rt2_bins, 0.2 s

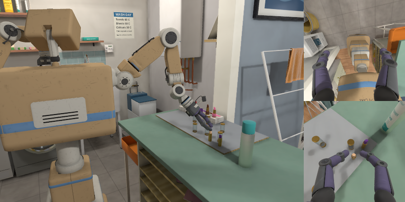R -155 -666 86, -47 -53 -71, -75 66 0, 26, tips 0 -22 146, 0 21 146. L 404 70 284, 0 0 -100, 0 -100 0, 126, tips 0 75 146, 0 -74 147. Base. Camera -961 -63 501, 90 -34 -27, -36 -93 -2

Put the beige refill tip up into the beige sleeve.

0 128 128 121 128 128 128 201 128 128 128 128 128 128 128 128 128 128 128 128 0 128 128 128 128 128 128 128 128 128
